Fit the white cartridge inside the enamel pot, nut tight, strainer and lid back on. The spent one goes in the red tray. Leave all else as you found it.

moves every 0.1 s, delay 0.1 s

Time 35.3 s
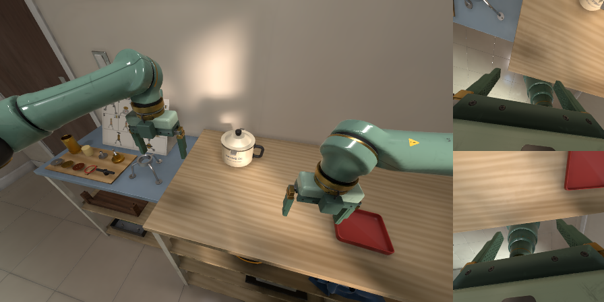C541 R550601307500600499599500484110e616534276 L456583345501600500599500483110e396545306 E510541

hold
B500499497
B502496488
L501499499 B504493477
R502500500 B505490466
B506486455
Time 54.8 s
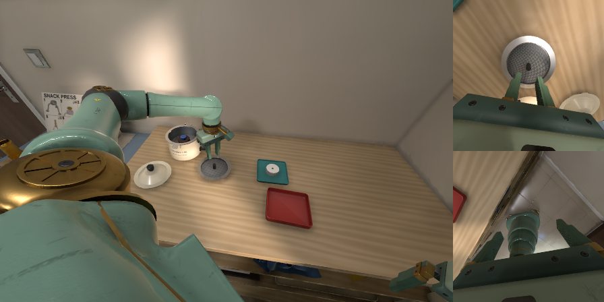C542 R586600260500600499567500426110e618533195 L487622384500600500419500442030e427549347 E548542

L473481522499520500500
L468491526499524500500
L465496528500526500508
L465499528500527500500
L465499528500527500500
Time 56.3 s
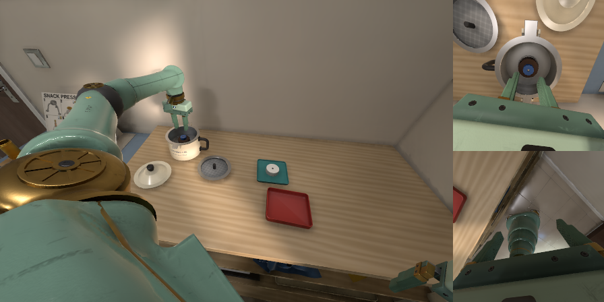C542 R586600260500600499567500426110e618533194 L451612414500600499406500533038e426548347 E548542

hold
hold
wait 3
L499499500
L499499501
hold
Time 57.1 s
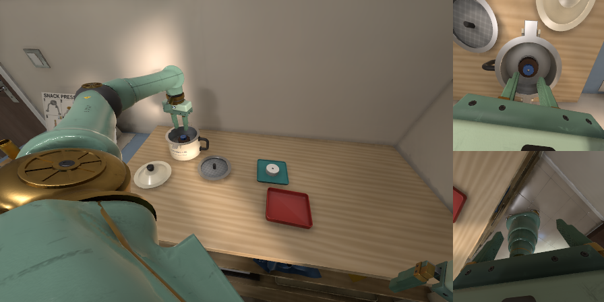C542 R586600260500600499567500426110e618533195 L451612414500600500406500533038e425548346 E548542

hold
L500501499
L500509499
L500517500
L501523500
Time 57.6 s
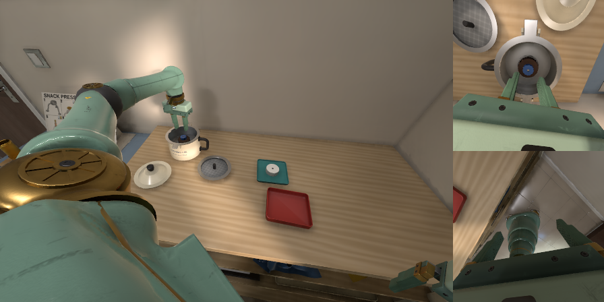C542 R586600260500600499567500426110e618533195 L451613414500600500406500533038e426548347 E548542

L501524500
L500518500
L499512499e503500502
L500506499
L500501500501500499476
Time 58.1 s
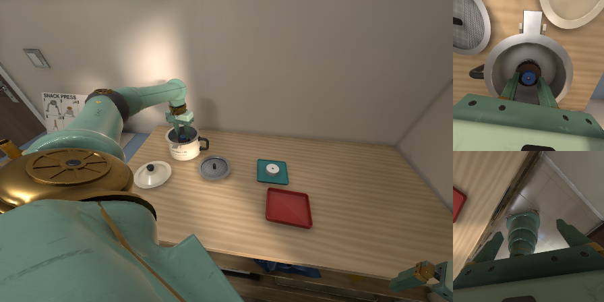C542 R586600260500600499567500426110e618533194 L451624414500600499406500533038e428551347 E548542

hold
L500499500500500500500
hold
L500499499500499500500
L500500499500490500500
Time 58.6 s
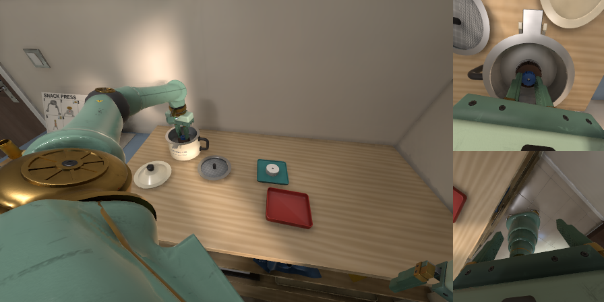C542 R586600260500600499567500426110e618533194 L451624415500600500406500533026e428551347 E548542

L500501499500479500500
L500501500500462500500
L500501500500448500500
L501501500501441500500
L501501499501440500500
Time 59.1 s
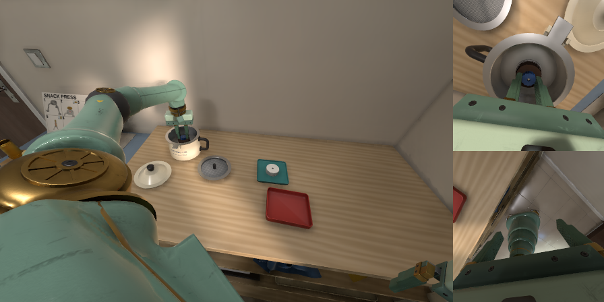C542 R586600260500600499567500426110e618533195 L451624415500600500402500481026e429551348 E548542

L501501499500440500500
L501500500500440500500
L501500500500440500500
L501500500500440500500e501496500
L501500500501440500500
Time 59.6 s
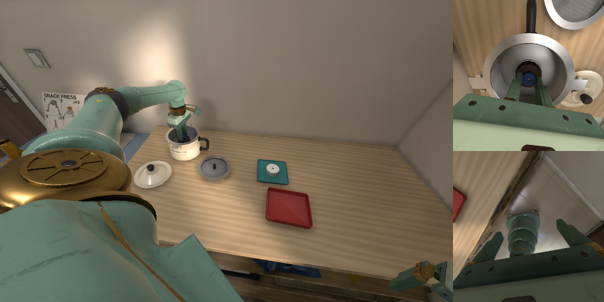C542 R586600260500600499567500426110e618533195 L451624414500600500475500403026e428551348 E548542

L502500500501440500500
L502500500501440500500
L501500501501440500500
L501500501501440501500
L501500501501440501500
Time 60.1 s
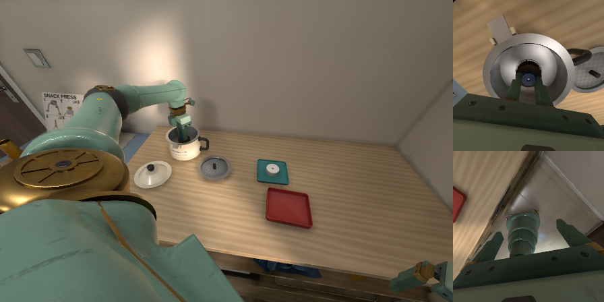C542 R586600260500600499567500426110e618533195 L451624414500600500577500436026e428550348 E548542

L501500500501440501500e501496501
L500500500501441500500
L500500500500440500500
L500500500500440501500
L500500500500440501500
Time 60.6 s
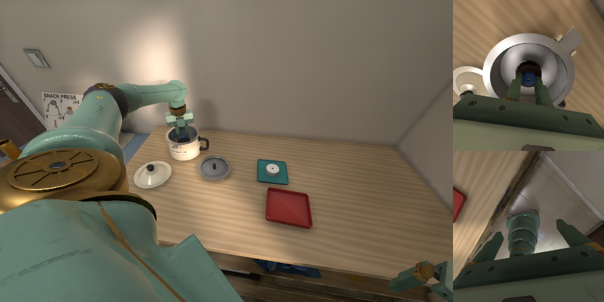C542 R586600260500600499567500426110e618533195 L451624414500600500591500541026e429549348 E548542

L499500500500440501500
L499500500500440501500
L499500499500444501500
L500500499500465500500e501496501
L500500499500491500515
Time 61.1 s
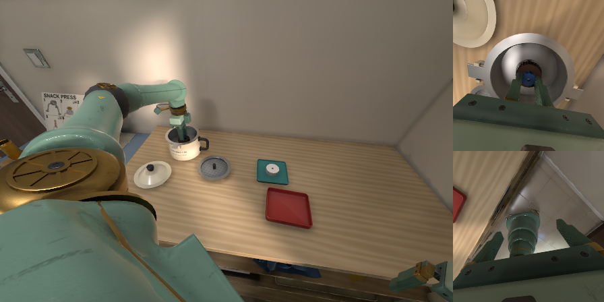C542 R586600260500600499567500426110e618533195 L451624414500600500504500600026e429549348 E548542

L500500500500523500510
L500500500500548500500
L500499500500558499500
L499499499500560499500
L499499499500560500500
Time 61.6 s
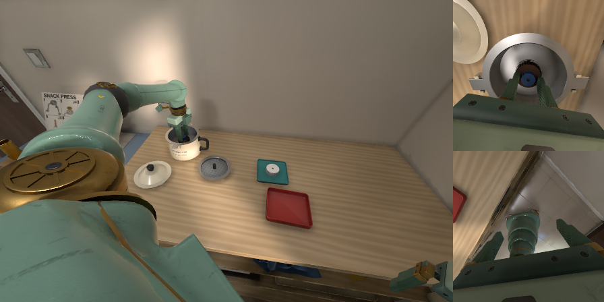C542 R586600260500600499567500426110e618533194 L451624414500600500549500587036e429548348 E548542

L500499500500560500500
L500500500499560500500
L500500500499560500500
L500500500500560500500e500499500
L500499500500560500500
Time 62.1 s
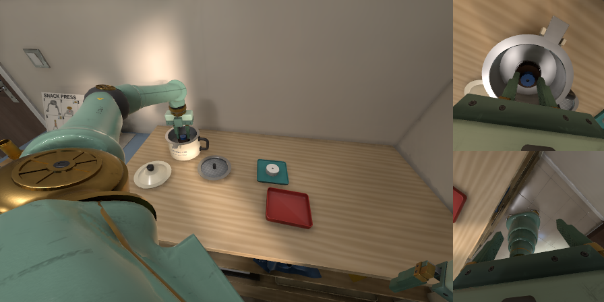C542 R586600260500600499567500426110e618533194 L451624414500600500600500493036e429550348 E548542

L500499500499560500500
L499500499499560500500
L500500500500559499500
L500499500500559499500
L500499499500560500500
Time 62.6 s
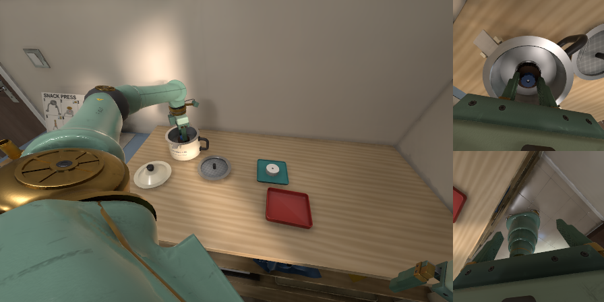C542 R586600260500600499567500426110e618533194 L451624414500600500537500407036e428550348 E548542

L500499500500560500500
L499499500500560500500e501497502
L500500500500560500500
L500499500500560500500
L499500499499560500500
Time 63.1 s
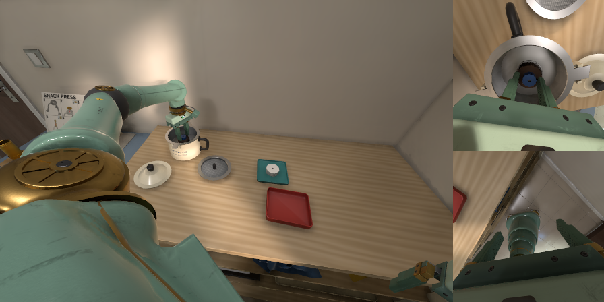C542 R586600260500600499567500426110e618533194 L451624415500600500432500427036e428550348 E548542

L500499499499560500500
L500500500500560500500
L500499500500560499500
L500499500500555499500
L499500500500535500500
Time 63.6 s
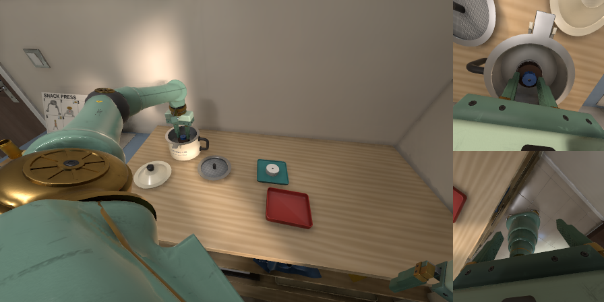C542 R586600260500600499567500426110e618533195 L451624414500600500405500530036e428551347 E548542

hold
L500499499
hold
L500499500500500500500
L500500500
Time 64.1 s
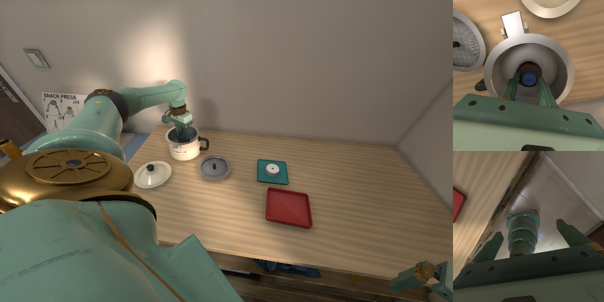C542 R586600260500600499567500426110e618533195 L451624414500600500418500558036e428552347 E548542

hold
hold
hold
L499499499500475500478
L500499500500450500500
L500500500501441500500
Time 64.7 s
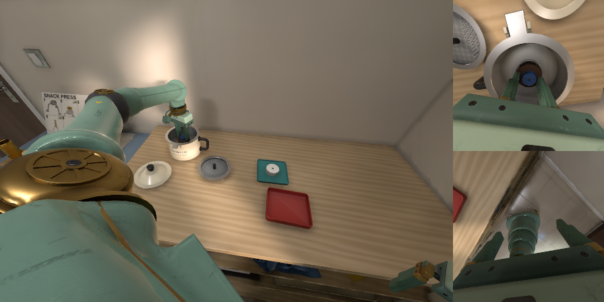C542 R586600260500600499567500426110e618533195 L451624414500600500411500545027e428552347 E548542

L500500500501440500500e500496501
L500500499500440500500
L500500499500440500500
L501500499500440500500
L501500500500440501500
